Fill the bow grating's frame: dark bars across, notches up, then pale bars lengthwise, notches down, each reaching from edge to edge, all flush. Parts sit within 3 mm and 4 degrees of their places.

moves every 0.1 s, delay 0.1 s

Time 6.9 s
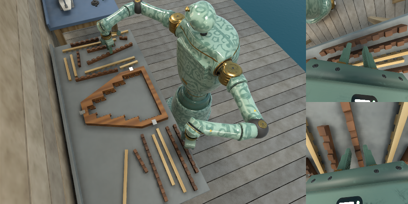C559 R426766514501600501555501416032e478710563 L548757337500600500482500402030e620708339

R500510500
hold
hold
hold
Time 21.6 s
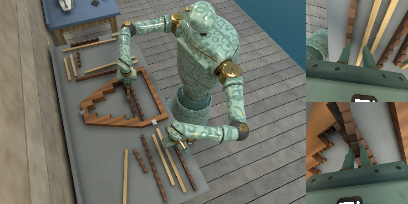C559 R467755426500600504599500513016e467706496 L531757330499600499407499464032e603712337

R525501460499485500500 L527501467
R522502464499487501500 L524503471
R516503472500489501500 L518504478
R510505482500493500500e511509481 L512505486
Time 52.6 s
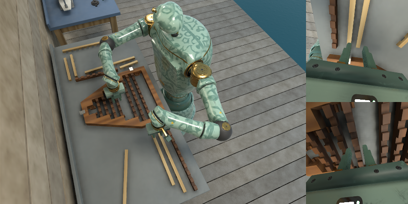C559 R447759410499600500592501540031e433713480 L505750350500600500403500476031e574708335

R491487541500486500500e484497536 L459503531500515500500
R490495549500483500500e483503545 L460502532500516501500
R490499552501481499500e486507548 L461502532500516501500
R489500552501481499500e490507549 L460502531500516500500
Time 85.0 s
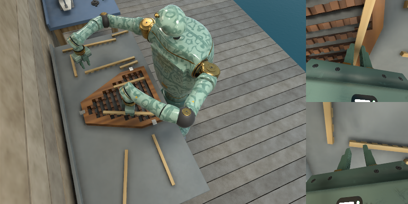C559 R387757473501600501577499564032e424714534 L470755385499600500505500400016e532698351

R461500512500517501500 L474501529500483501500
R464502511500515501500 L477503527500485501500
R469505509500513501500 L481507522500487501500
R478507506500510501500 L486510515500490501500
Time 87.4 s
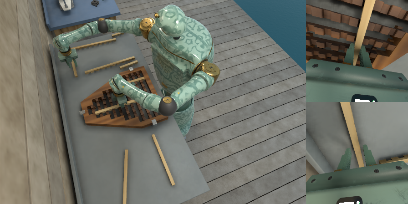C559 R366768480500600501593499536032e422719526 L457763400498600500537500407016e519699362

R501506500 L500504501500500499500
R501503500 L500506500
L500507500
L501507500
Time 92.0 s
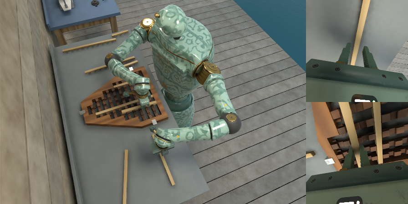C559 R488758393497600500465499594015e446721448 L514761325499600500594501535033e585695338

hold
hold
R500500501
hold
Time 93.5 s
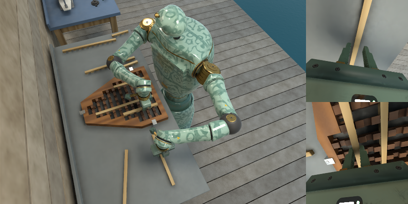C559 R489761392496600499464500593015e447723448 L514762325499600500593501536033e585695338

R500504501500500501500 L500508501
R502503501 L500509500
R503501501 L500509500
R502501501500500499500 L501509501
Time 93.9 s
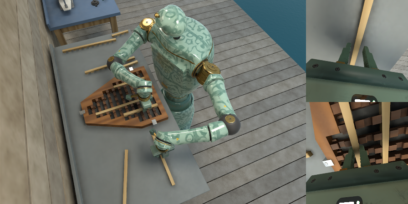C559 R489762392495600499464500593015e447724447 L514766325500600500593500536033e585697338

R501502501501500497500 L500508501
R501503501501500497500 L500507500
R500504501501500498500 L501506500
R500505501 L501503501
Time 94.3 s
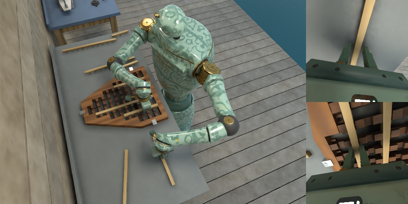C559 R489764393499600500464500593015e447726448 L514770325500600500593501536033e584698338

R500506500
R500507500
R500507500
hold
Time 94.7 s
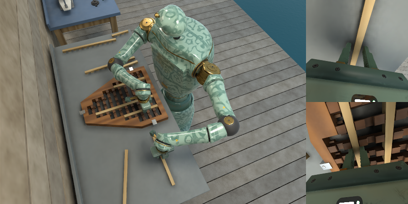C559 R489766392499600500464500593015e447728449 L514770326499600500593501536033e584698338

hold
hold
L500500500
hold
L500500499
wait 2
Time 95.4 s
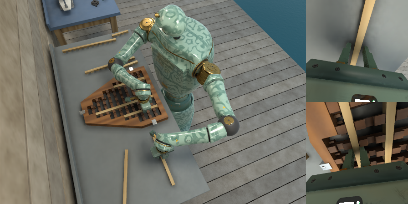C559 R489766392499600500464499593015e447728449 L514770325499600500593501536033e584699338

hold
hold
L500500501
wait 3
L500499500
hold
hold
L501499500
hold
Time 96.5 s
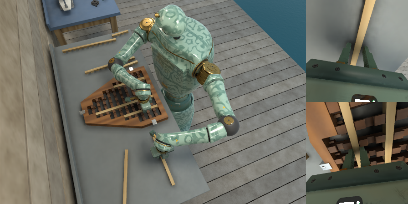C559 R489766392499600500464499593015e447728449 L514770325499600500593501536033e584699338

hold
R500502500499500500517 L500500500500500500468
hold
R500502501500500500500
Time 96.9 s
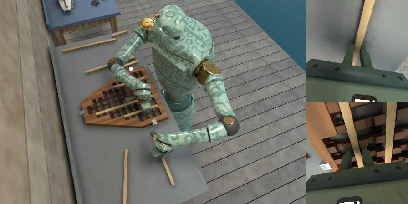C559 R489767392499600500464500593032e447729449 L514770325499600500593501536015e584699338

hold
R500497500 L500497501
R500485500 L500486501
R499475501e497481497 L499474501
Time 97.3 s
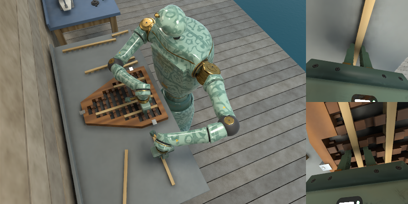C559 R489765392499600500464500593032e447726448 L514768325499600500593501536015e585698338

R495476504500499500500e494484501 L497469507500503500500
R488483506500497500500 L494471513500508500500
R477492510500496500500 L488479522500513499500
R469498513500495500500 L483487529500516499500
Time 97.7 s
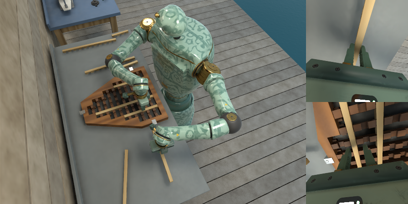C559 R483757395499600500460500592032e442721451 L511756331499600500597501525015e583692339

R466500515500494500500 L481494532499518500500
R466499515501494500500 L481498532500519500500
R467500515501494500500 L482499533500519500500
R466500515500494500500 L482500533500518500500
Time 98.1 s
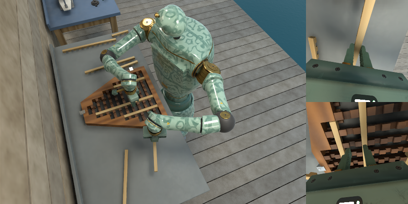C559 R468757401500600500452500588032e434723462 L503755345500600499600500497016e575690339

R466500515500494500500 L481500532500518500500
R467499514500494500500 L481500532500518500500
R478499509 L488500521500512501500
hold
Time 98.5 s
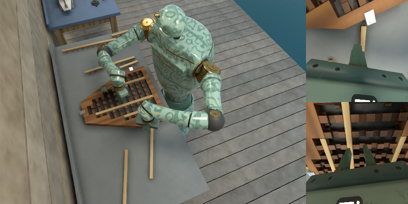C559 R455757407500600500445500584032e429724471 L495755358499600498596500473000e565690340

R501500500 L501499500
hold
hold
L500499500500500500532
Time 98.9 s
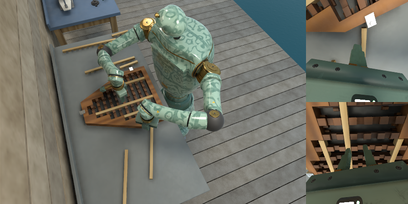C559 R455757407500600500446500584032e429724471 L495755358499600499596501472000e565690340

L503500493500498500500
L505501484500494500500
L507503472500490500500
L510505463501488500500
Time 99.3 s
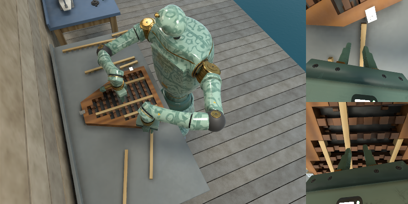C559 R455757407500600500446500584032e429724471 L497755351499600499598501481032e569691339

L510510463501488500500
L509514468500489500500
L506516478500492500500
L503516487500495500500
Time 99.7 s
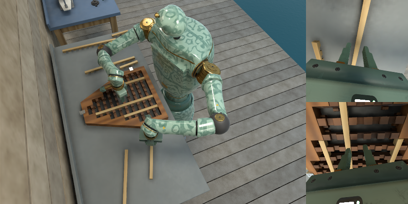C559 R455757407500600500446500584032e429724471 L501761336499600500600501497032e573695338

L501510494
hold
L501499501499500500500
hold
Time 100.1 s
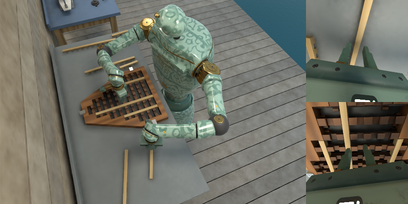C559 R455757407500600500446500584032e429724471 L501764335500600500600500498032e573696338

hold
L500504502
L500508503
L500510502
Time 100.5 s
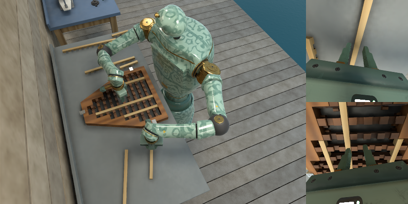C559 R455757407500600500446500584032e429724471 L501766335500600499600500498032e573697338

L500510501
L501509500
L501507500
hold
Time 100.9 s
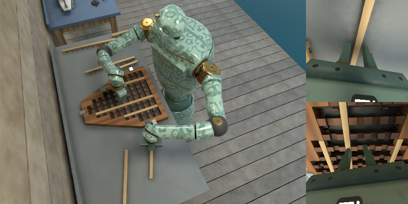C559 R455757407500600500446500584032e429724471 L501770335500600499600500498032e572699337

L500500501
hold
hold
L500500500500500500468
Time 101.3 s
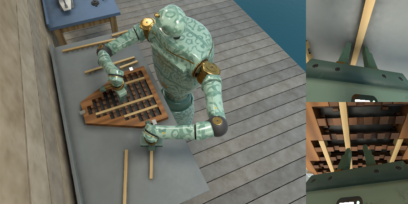C559 R455757407500600500446500584032e429724471 L501770336499600499600500498032e572699337

hold
hold
L501499501
R500499502 L501497501
R497498508500499500500e495496508 L501486500
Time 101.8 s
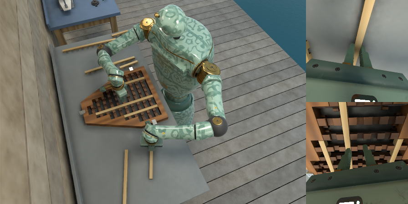C559 R455757407500600500446500584032e429724471 L501770336500600499600500498015e572699337

R492497517e489491518 L500474500
R486497530500498500500 L500469501
R481499541500497500500 L500471502
R479500545500496500500 L498478506500503500500
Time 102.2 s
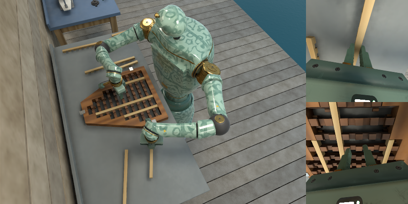C559 R450756417500600500443500582032e423722484 L501759336499600499600501499015e573694338

R479500546501496500500 L496487511500506500500
R479500546501497500500 L494494519500511500500
R479500545501497500500e497503549 L492498526500515500500
R478499546501496500500e501503550 L491499529499517500500
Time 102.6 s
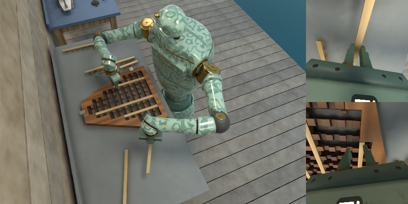C559 R441756437500600500439500579032e420723506 L499754342499600499599501486015e571692339

R478500546501496500500e504501550 L491500529499517500500
R479500546501497500500 L491500529500516500500
R479500545501497500500 L490499529500517500500
R478500545500497500500 L490499529500517500500
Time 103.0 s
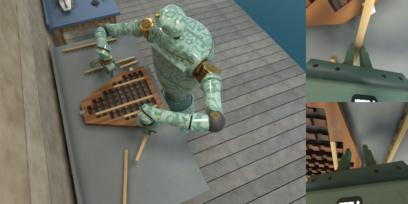C559 R432756457500600500435500576032e423722528 L495755355499600499592500461015e564691339

R479500545500497500500 L491499529500516500500
R479500545501496500500 L491500529500517500500
R479500544501496500500 L491500527500516501500
R481502540501497501500 L491502525500515501500
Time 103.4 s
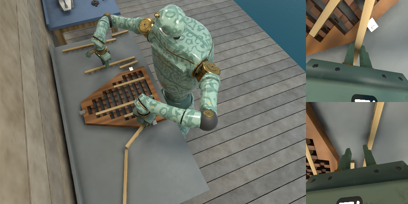C559 R422756477501600500431500572032e432717549 L490755368499600498579500438015e557691341

R484504534500498501500 L493503522500513500500
R489506524500498500500 L495504516500509500500
R493506515 L497504510500505500500
R497503506 L499503504
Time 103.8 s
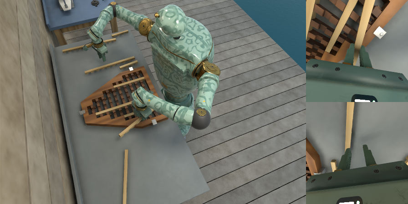C559 R416759490500600501429500570032e439708559 L487756376498600498567500426015e551692342

hold
hold
hold
hold
R500500501 B500500499
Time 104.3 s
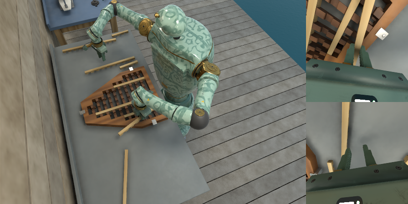C559 R415759491500600501429500570032e439708559 L487757377498600499567500425015e551692342

B496496491
B490489476
B483483459
B477478446
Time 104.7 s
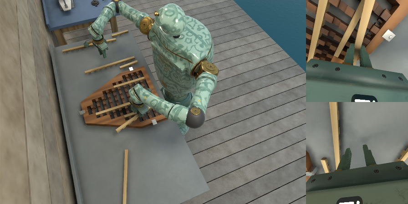C559 R417759507500600501434499575032e445708573 L481757387498600499561500421015e542692349

B473474439
B472473437
B474475439
B478478446
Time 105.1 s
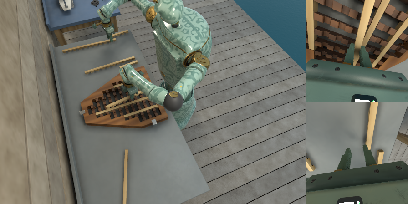C559 R428759549501600501449500586032e468708608 L467757420498600499545500411015e520692370

R501499498 B483483459
B489489475
hold
hold
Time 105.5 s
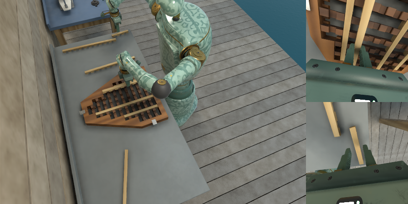C559 R435759567500600500457500590032e480708622 L464756435498600499537500407015e512692380

hold
hold
hold
hold
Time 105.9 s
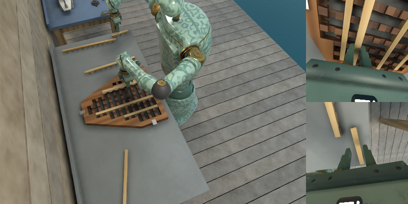C559 R435759566501600501456500590032e480708622 L464757434498600499538500407015e512692380

hold
R500502500 L500506499500501500500
R500504500 L499511500501501501500
R500507500 L499510500501501501500
